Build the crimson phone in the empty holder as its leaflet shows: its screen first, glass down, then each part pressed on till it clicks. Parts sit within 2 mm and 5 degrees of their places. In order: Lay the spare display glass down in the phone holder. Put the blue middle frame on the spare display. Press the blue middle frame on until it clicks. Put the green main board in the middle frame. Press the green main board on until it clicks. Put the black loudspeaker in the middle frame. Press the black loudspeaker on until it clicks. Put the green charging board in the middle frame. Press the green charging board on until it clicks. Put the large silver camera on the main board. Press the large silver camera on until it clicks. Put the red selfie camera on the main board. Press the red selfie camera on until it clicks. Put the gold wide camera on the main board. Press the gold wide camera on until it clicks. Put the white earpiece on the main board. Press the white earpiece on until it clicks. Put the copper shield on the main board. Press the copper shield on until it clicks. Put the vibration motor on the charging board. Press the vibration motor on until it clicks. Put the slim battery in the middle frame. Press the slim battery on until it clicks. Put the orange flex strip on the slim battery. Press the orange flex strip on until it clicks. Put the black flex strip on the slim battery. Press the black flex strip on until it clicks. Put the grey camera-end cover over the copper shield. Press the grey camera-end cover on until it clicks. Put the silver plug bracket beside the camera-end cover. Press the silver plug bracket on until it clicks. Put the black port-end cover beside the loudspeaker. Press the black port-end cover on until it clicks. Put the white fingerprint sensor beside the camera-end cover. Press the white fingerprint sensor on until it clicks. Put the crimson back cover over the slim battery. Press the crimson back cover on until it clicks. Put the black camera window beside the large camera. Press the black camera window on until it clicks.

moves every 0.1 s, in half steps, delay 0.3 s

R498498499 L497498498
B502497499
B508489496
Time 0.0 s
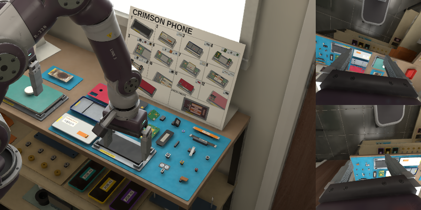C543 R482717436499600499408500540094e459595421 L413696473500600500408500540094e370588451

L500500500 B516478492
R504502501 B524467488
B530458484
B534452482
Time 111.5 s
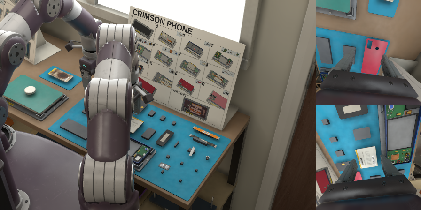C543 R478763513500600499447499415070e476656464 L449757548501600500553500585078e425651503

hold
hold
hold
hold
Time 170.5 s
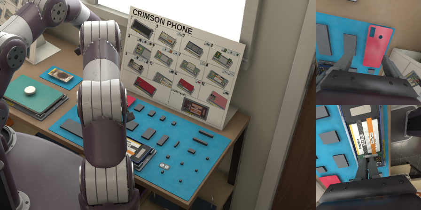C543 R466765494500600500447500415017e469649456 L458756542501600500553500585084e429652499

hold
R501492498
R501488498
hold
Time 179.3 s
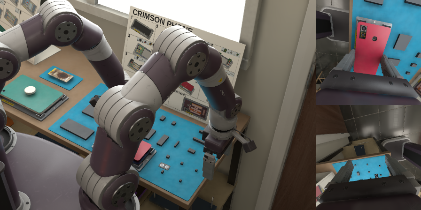C543 R542749452500600500447500415094e511634426 L476762486500600500553500585075e444645470

L498508499
L498506499501500498500
L498504499
L497502501501500498510
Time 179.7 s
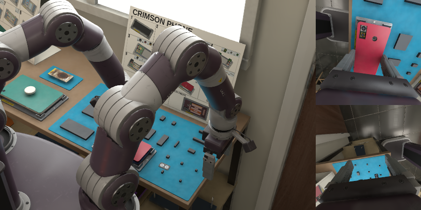C543 R542749452500600500447500415094e511634426 L476763486500600500554500584075e445645470

L498500499500500500506
hold
hold
hold
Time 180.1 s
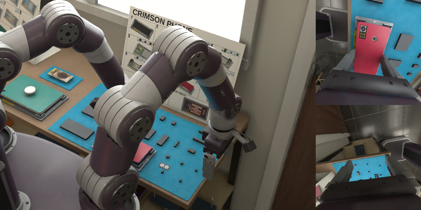C543 R542749452500600500447500415094e511634426 L476764486501600500554499584085e445646470

L497494501
L497490501
L497490498
hold
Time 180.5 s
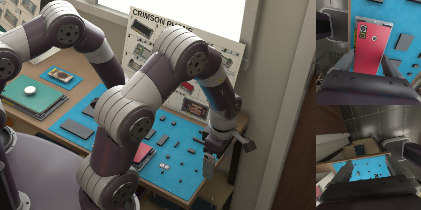C543 R542749452500600500447500415094e511634426 L476764486501600500554499584081e445646470

hold
L497500501500500500460
L497500501500500500460
L497498501500500500460
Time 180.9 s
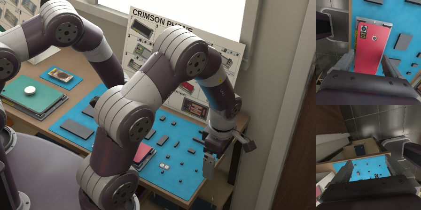C543 R542749452500600500447500415094e511634426 L476763486501600500554499584081e444645470

L498498499500500500460
hold
hold
hold
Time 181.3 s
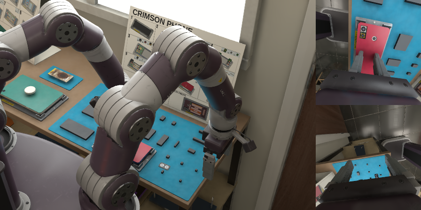C543 R542749452500600500447500415094e511634426 L476763486500600500554500584002e444645470

L498502499
L498504499
L497510501
L497514501
L497516501
